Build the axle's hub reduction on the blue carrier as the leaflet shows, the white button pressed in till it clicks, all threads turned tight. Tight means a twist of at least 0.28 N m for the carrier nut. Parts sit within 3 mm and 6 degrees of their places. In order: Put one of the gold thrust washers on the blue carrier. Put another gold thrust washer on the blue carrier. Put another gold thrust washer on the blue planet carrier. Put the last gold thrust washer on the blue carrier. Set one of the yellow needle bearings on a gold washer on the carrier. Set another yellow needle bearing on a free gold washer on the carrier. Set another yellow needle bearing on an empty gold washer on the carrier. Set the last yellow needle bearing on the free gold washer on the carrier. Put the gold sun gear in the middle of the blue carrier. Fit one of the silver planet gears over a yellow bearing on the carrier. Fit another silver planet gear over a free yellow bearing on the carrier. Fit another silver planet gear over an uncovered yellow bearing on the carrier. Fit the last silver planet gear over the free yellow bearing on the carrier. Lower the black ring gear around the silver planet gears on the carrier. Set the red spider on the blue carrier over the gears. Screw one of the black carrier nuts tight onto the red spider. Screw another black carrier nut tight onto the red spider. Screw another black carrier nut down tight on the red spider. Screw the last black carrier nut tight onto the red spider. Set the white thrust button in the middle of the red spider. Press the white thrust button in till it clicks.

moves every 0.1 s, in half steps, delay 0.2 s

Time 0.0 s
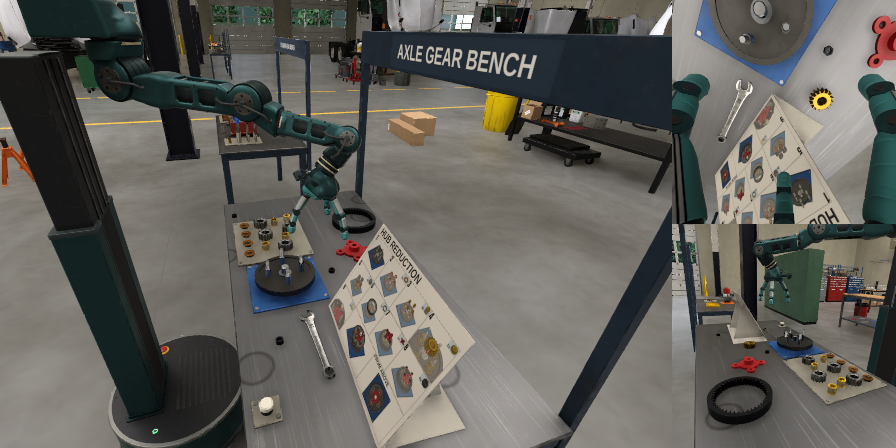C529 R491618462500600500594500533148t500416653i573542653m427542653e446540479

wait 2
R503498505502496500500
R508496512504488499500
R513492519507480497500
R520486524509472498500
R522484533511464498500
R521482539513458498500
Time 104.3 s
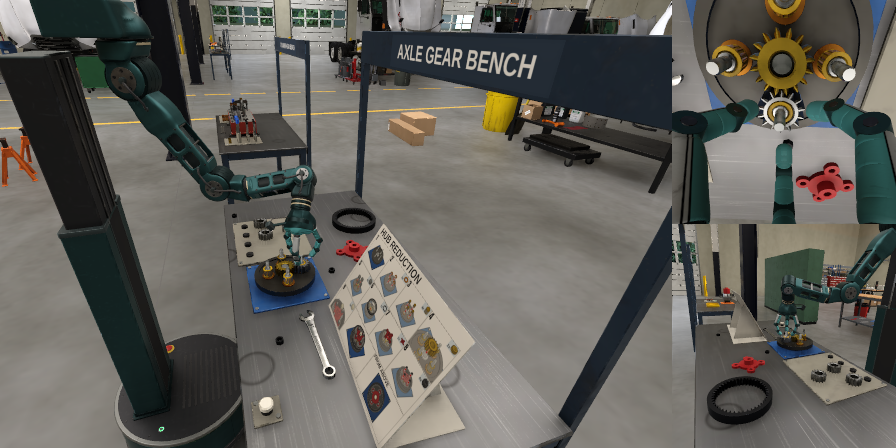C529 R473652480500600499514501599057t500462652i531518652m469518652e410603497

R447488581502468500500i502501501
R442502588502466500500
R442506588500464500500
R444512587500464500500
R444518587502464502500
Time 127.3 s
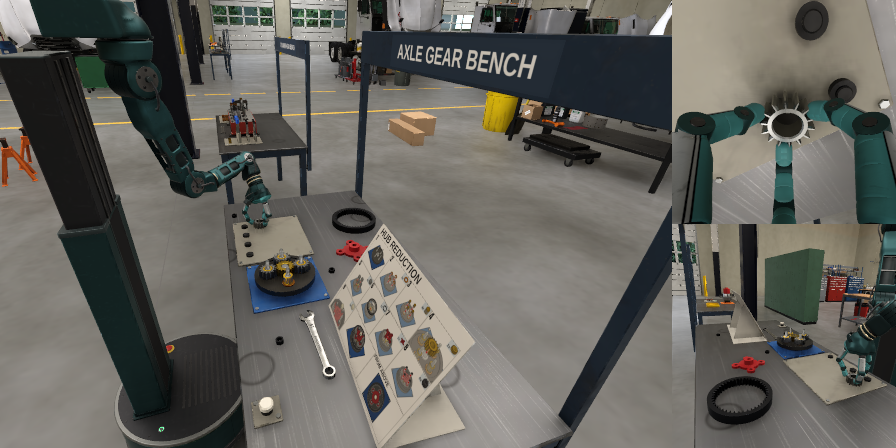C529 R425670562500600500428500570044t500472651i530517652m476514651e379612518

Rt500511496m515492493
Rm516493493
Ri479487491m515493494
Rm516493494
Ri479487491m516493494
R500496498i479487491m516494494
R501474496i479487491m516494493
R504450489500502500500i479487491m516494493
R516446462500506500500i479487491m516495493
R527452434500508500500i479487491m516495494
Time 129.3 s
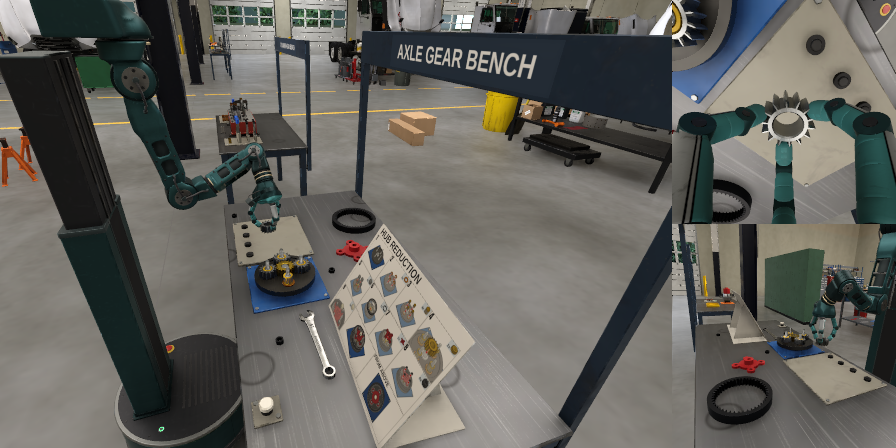C529 R445648514499600500444500583044t500472651i530517652m476514651e379614502

R539480406498512500500t501510496i478486490m516498494
R539486406498512500500t501510496i478486490m516498494
R541492406498512500500t501510496i478486490m516498494
R541496406498512500500t501510496i478486490m516498494
R539498406498512500500t501510496i478486490m516499494
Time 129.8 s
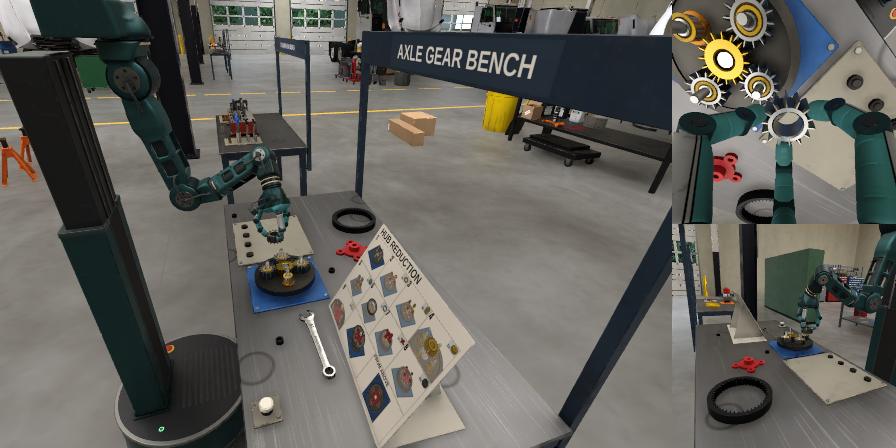C529 R454644491500600501453499588044t500472651i530517652m476514651e385613499

R540498404498510500500t501509496i478486490m516499494
R540498404498510498500t501509497i478486490m516499495
R536498411500510498500t501509497i478486490m516499495
R523498445500508500500t501509497i478486490m516500495
Rt501509497i478486490m516500495
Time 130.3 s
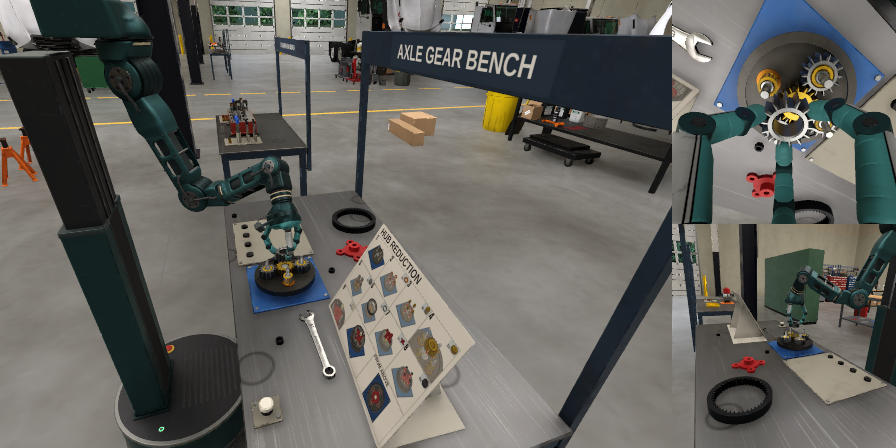C529 R466644463500600501463499593044t500472651i530517652m476514651e398609491

R500498502t501509497i478486490m516500495
Rt501509497i478486490m516500495
Rt501509497i478486490m516500495
Rt501509497i478486490m516501495
R500512500t501509497i478486490m516501496
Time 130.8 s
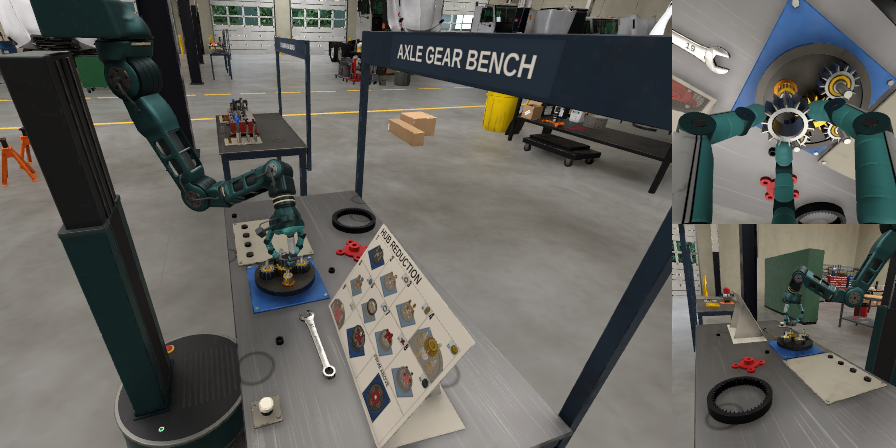C529 R467644461500600500464500593044t500472651i530517652m476514651e400608490

R500536500498498502500t501509497i478486490m516501496
R500550502497498504500t501509497i478486490m516501496
R498546502t501509497i478486490m516501495
R498536502t501509497i478486490m516501495
R498530500t501509497i478486490m516501495
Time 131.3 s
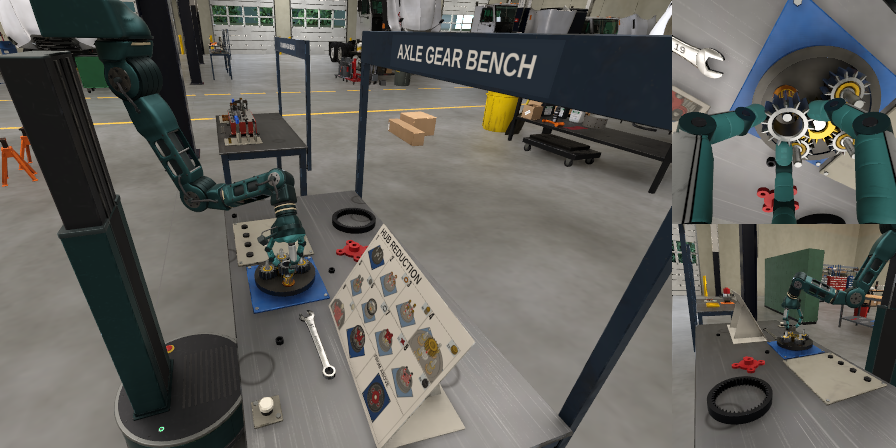C529 R467652461498600499464500593044t500472651i530517652m476514652e398609490

R500528500t501509497i478485490m516501495
R500536502t501510496i479486490m515502496
R499536506t501504499i489492497m507500499
Rt500499500i499500500m501500500
Rt500498500i501500500m499500500
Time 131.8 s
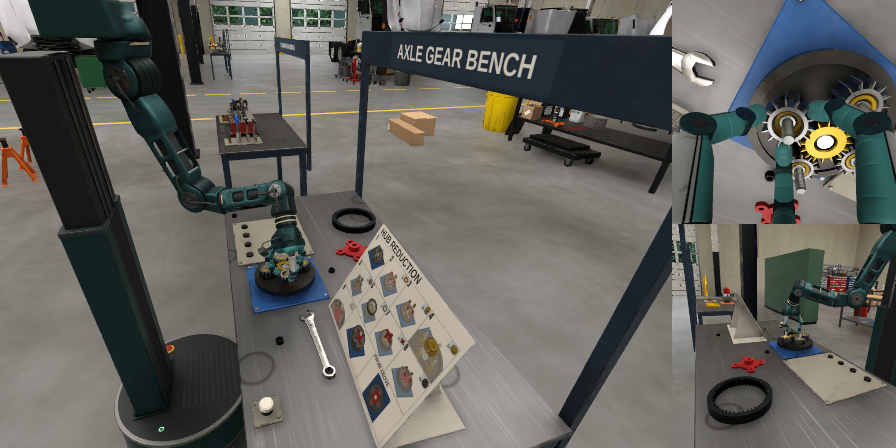C529 R467661461498600499464500593044t500472651i530517652m476514651e397610490

R498500502t500497500
Rt500497500i501500499m498501499
Rt500497500i501501499
hold
Rm499501500
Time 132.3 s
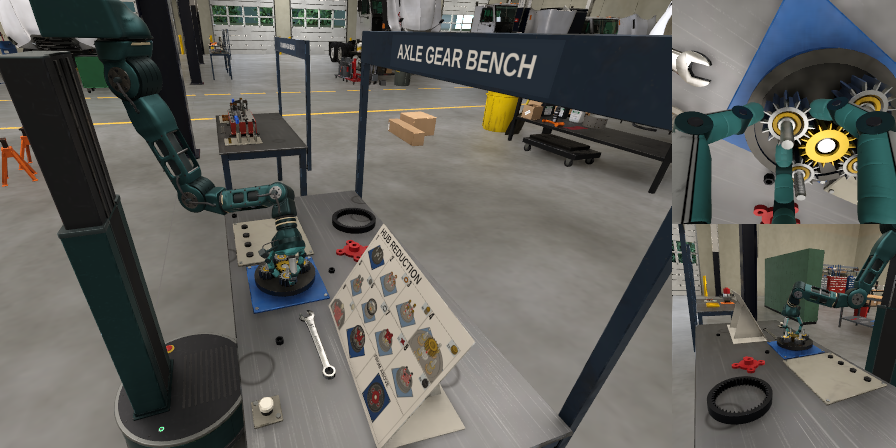C529 R467661461498600499464500593050t500469651i532519652m474515651e397610491

hold
hold
hold
Rt500499500i499499500m499501500
Rt500498501i498499501m498501501
Rt500497501m497502501
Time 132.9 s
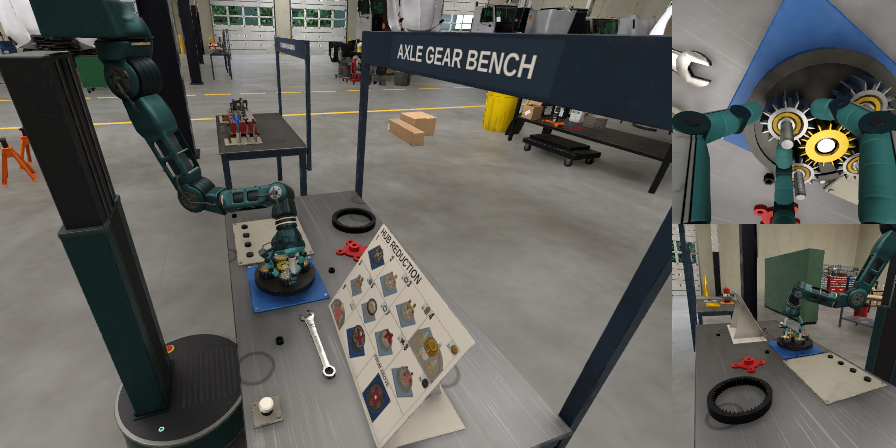C529 R467661461498600499464500593052t500467651i533519651m472516651e397610491

Rt500498501
hold
R500484500
R500452502
R503436517500496500500
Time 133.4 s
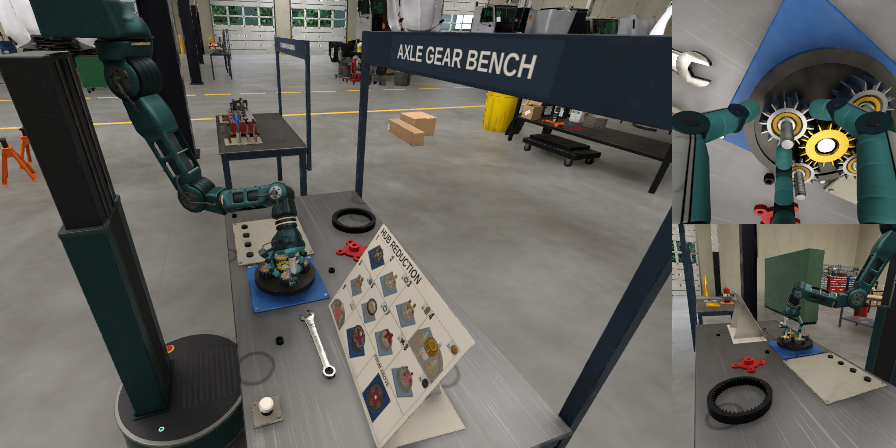C529 R467661461498600499464500593055t500464652i532518652m470517652e397610491

R507440544500488500500m499500501
R510458571502480500500
R514482595502474500500
R515496607500470500500
R515500609500470500500t500499500
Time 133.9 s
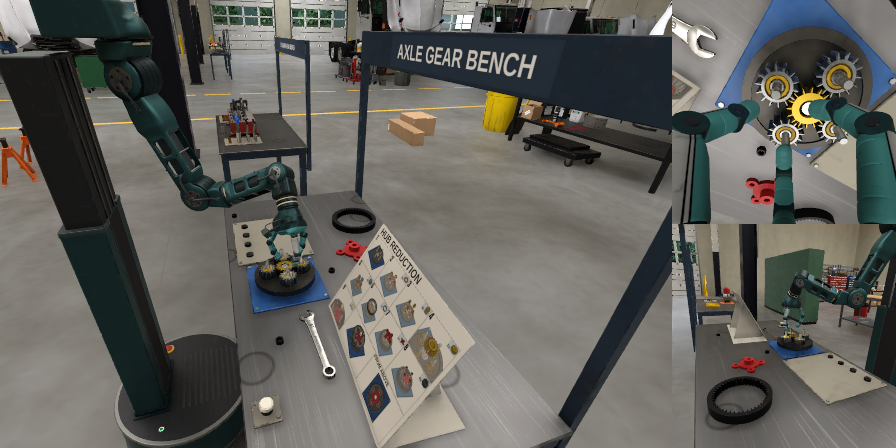C529 R468647472499600499454500589056t500464652i531518652m469518652e398609495

R515500607502470500500
R515500607502470500500
R515500607502470500500
R515502609502470500500
R515500609502470498500
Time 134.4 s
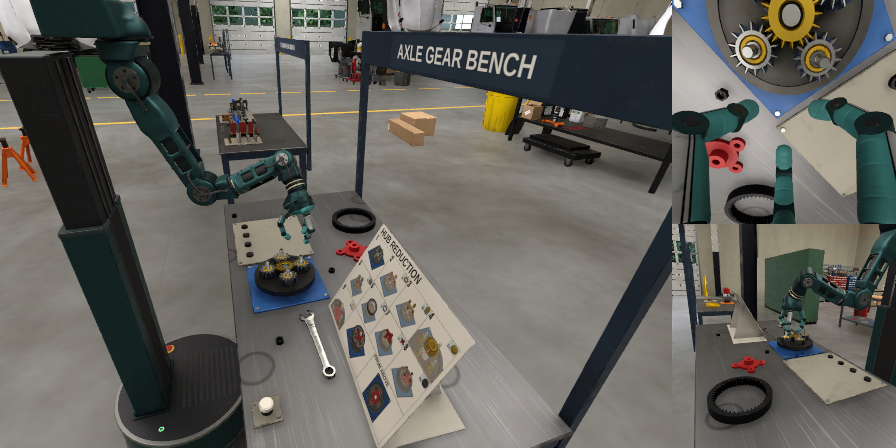C529 R472647502499600499431500572056t500463652i531518652m469518653e399609504

R515500609502470498500
R515500607502470500500
R515500607502470500500
R515500607502470498500
R517500607502470498500
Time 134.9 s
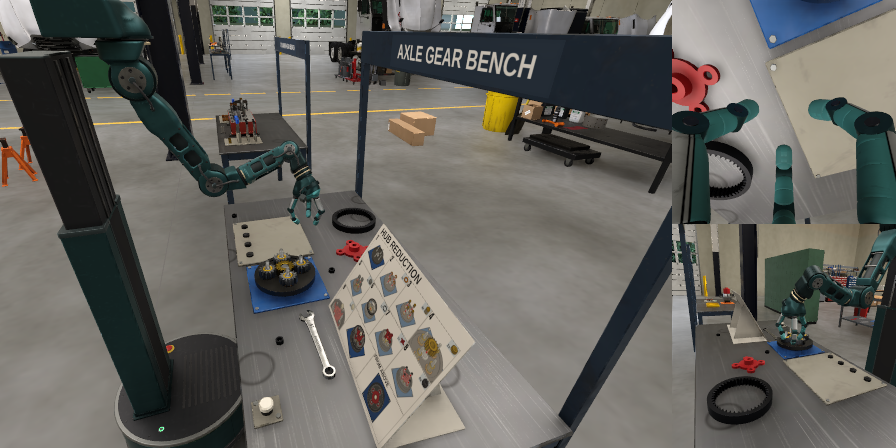C529 R477647531499600499413500550056t500463652i531518652m469518653e404605515

R515498607502470498500
R515498609502470498500
R512500584500478500500
R506500540500490500500
hold
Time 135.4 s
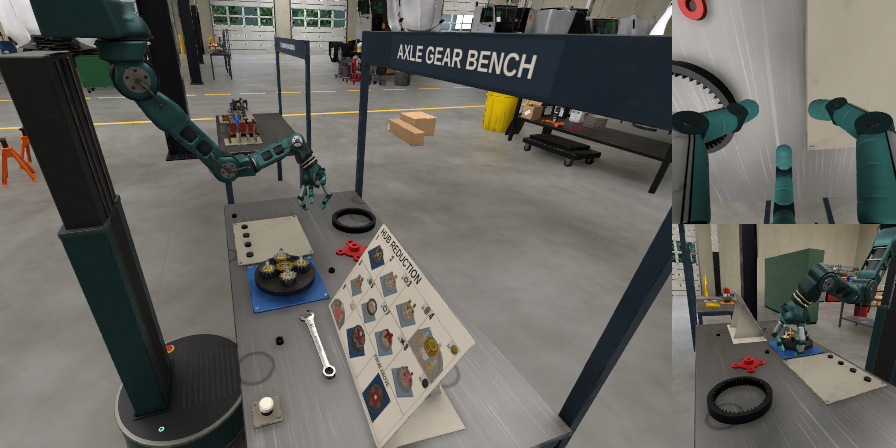C529 R481647560500600500403500524056t500463652i531518652m469518653e411596528

hold
hold
hold
B501500500
B508500500
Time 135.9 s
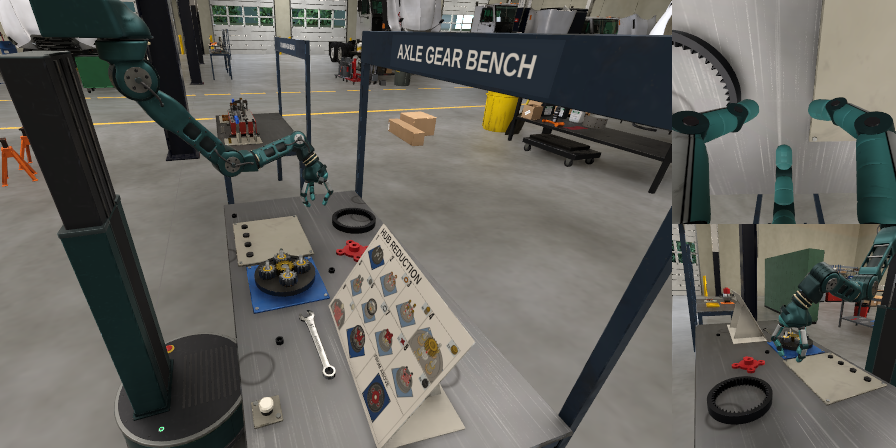C529 R481647562500600500402500522056t500463652i531518652m469518653e411596528

B522500500
R504502501 B537500500
B549500500
B555500500
B557500500
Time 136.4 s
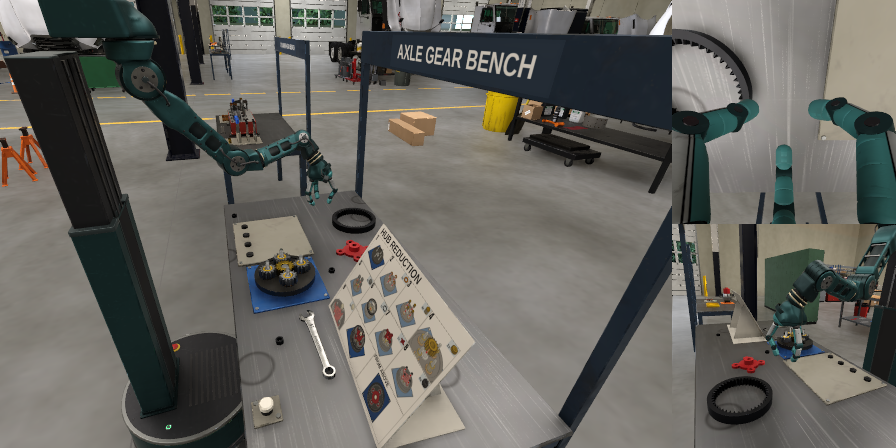C529 R490646566500600500402500522056t500463652i531518652m469518653e424596533

B554500500
B546500500
B533500500
B518500500
hold
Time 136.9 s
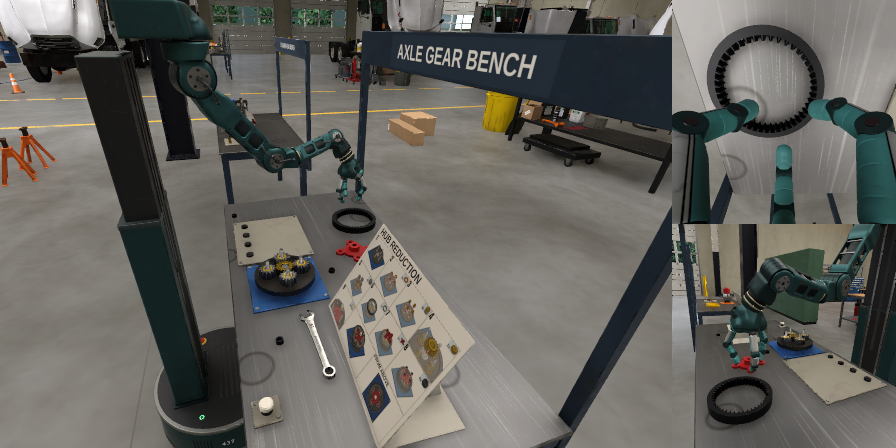C529 R517648575499600500402500522056t500463652i531518652m469518653e446596540

hold
hold
hold
hold
hold
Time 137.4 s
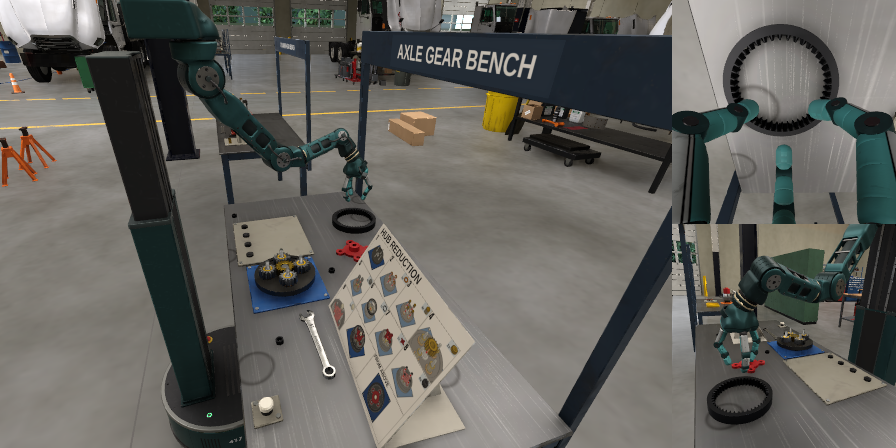C529 R520647576500600500402500522056t500463652i531518652m469518653e450596542

hold
hold
hold
Rt500496501i504502501m497502501
Rt500478503i519511502m481511502
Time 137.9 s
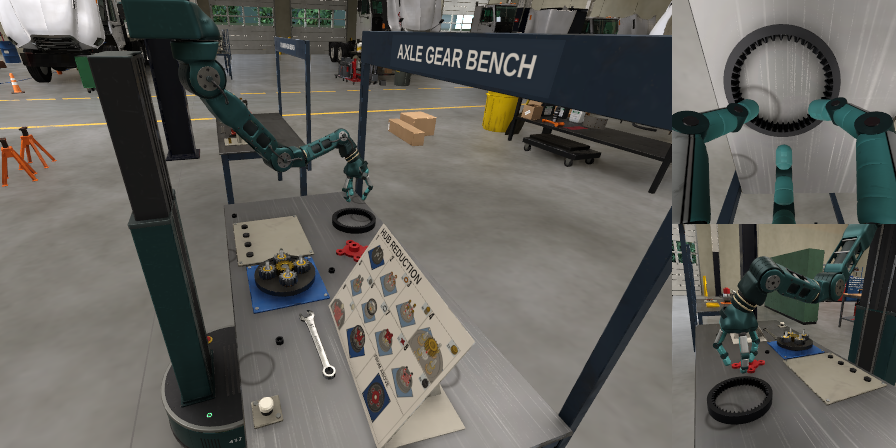C529 R521647576500600500402500522056t500463652i531518652m469518653e450596542

Rt500453498i542524497m458524497
Rt500440486i554531487m445532487
Rt500451480i546527482m454527482
Rt500472484
hold
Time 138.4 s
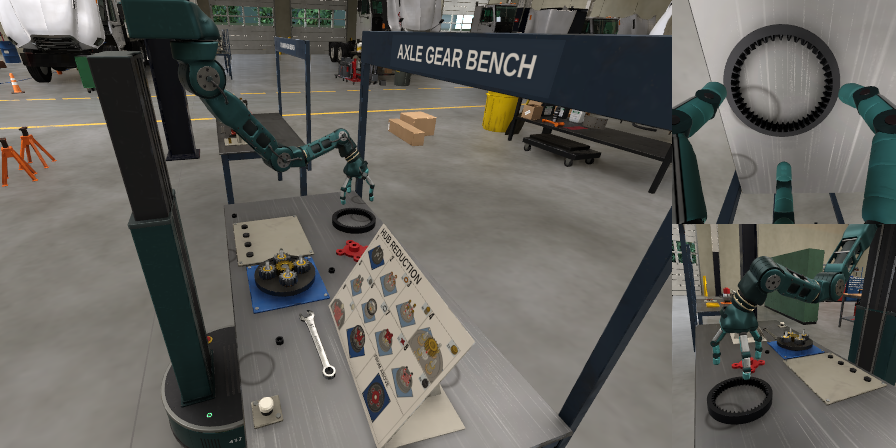C529 R521647576500600500402500522148t500410648i576544649m423544649e450596542

Rt500493495
Rt500493494
hold
hold
R500532500
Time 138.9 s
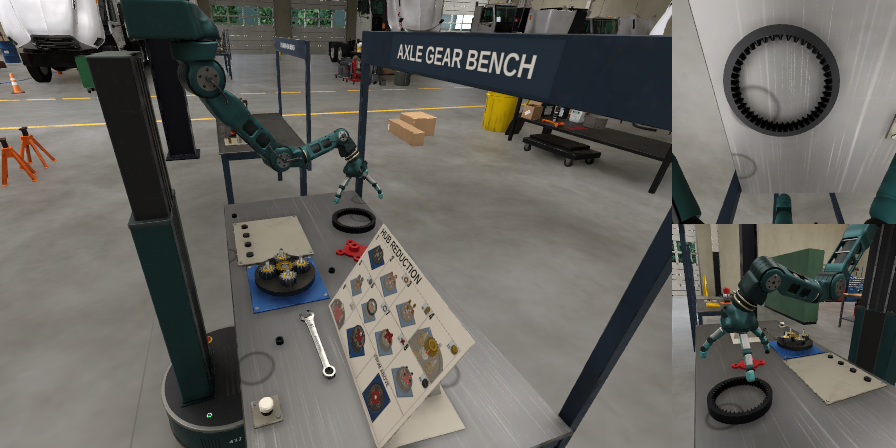C529 R520647576500600500402500522148t500392636i593554638m406554638e450596542

R502566500
R504582501
R505578503
R504568503
R502558502
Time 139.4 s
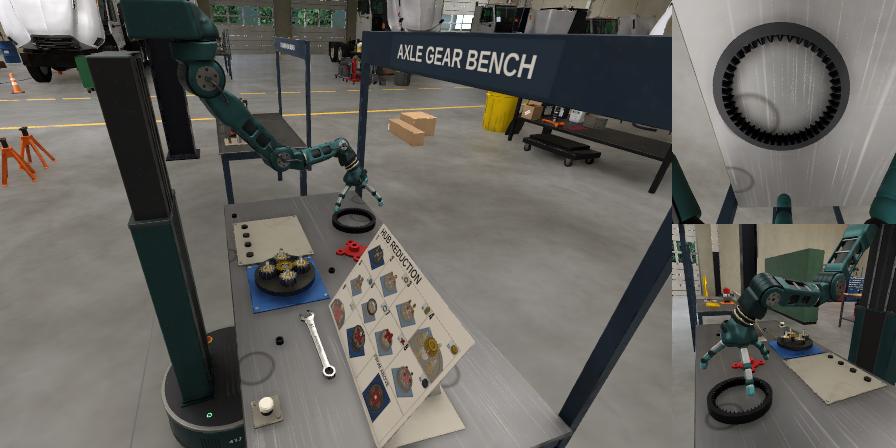C529 R521659576499600500402499522148t500391635i593554638m406554638e451596542

R502544500
R500536500
R500530500
R500526500
R502516500
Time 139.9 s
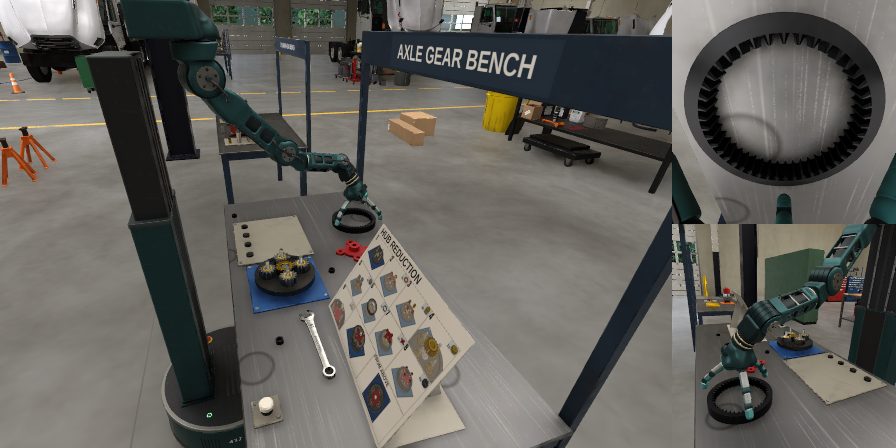C529 R521673577499600500402500522148t500391635i593554638m406554638e455591545

R500506500
hold
hold
hold
hold
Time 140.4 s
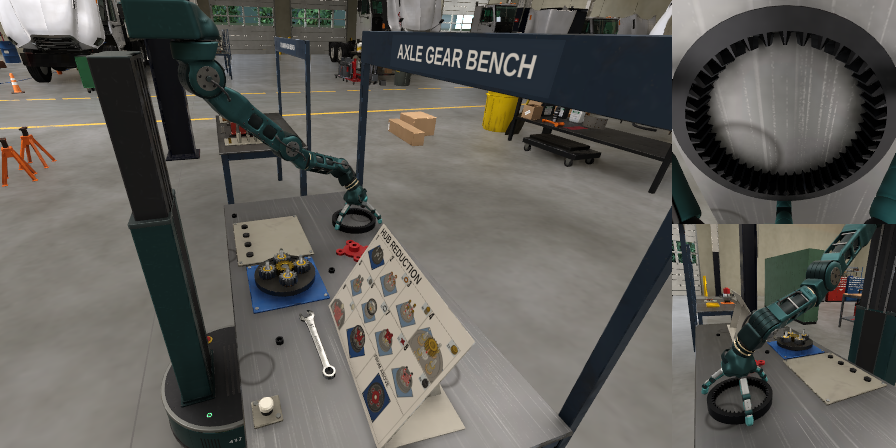C529 R521677577500600500402500522148t500391635i593554638m406554638e457588547

R498500500t500505504i497498502m503498502
Rt500507506i495497503m505497503
Ri495497503m505497503
R500498500t500505504i495497503m505497503
Rt500500499i499500500m501500500
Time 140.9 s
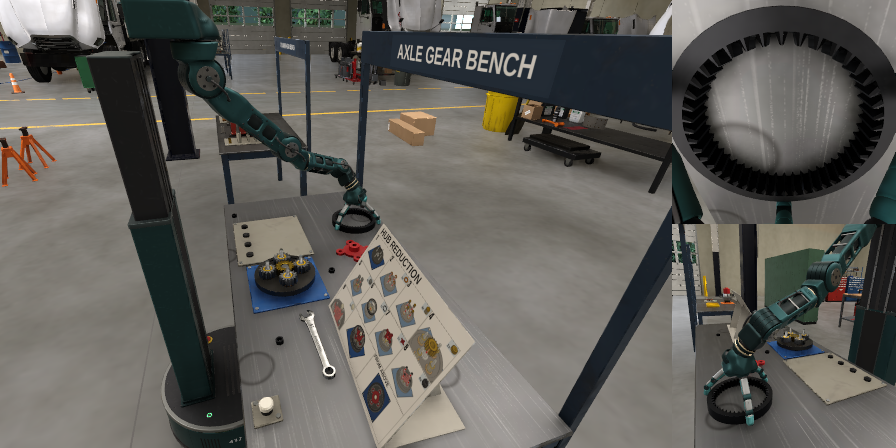C529 R521677577500600500402500522148t500397640i590552640m410552640e457589546

Rt500513506i483490510m517490510
Rt500527510i463479514m537479514
Rt500539512i447469513m553470513
hold
hold
